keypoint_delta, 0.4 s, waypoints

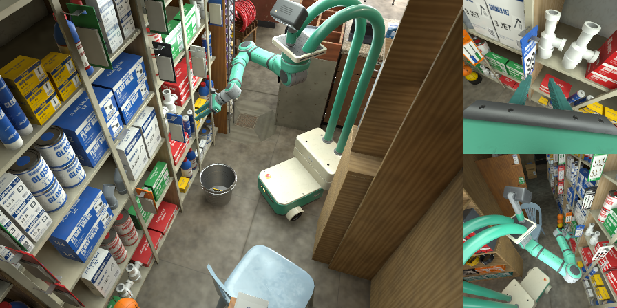R -208 1334 1491, -78 63 -3, -4 0 100, 46. Camera 2296, 0 75 66, 100 0 0

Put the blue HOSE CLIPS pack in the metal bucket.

R444456409478488561517488557
